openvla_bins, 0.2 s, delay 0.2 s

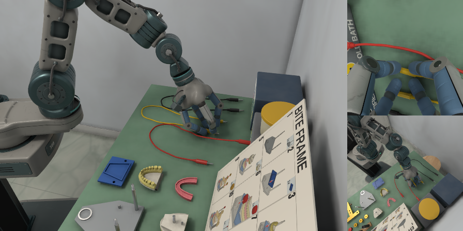R 106 31 893, 45 80 39, -28 -29 92, 25, tips 0 -22 158, 21 0 158, 0 21 158, -21 0 157. Base. Camera 607, -2 -78 -62

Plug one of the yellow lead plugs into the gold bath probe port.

128 128 128 128 128 128 30 128 128 128 125 128 128 128 125 128 128 128 128 128 128 128
